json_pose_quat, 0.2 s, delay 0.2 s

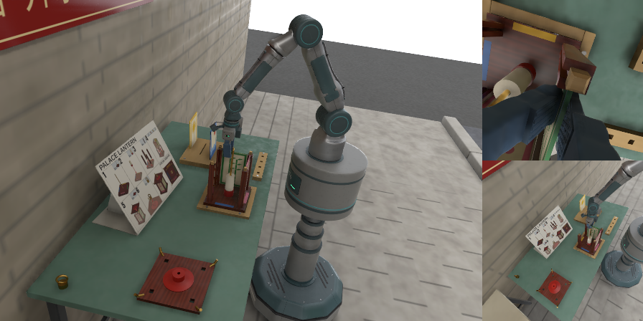R 477 -25 180, 0 -1 -100, -41 -91 1, 3. Base. Camera 839 1304 985, -26 -82 -51, -96 24 11
{"arm": {"position": [0.477, -0.025, 0.180], "rotation": [0.003, 0.977, -0.212, -0.002], "gripper": 0.003}, "base": [0.000, 0.000, 0.000]}

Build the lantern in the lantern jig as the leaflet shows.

{"arm": {"position": [0.476, -0.027, 0.178], "rotation": [0.004, 0.977, -0.212, 0.001], "gripper": 0.013}}
